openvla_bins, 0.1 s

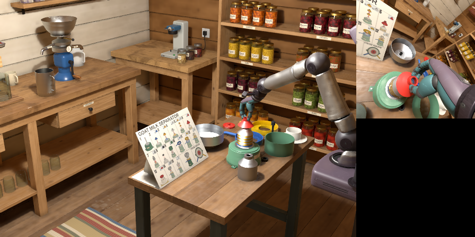R 358 -6 2375, 0 92 39, -48 -34 81, 23, tips 15 28 124, 24 65 125, 7 66 125, -10 43 56, -22 42 51. Base. Camera 1178, 0 -92 -39

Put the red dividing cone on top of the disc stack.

128 133 130 128 128 128 20 128 128 128 128 128 128 128 128 128 128 128 128 128 128 128 128 128 128
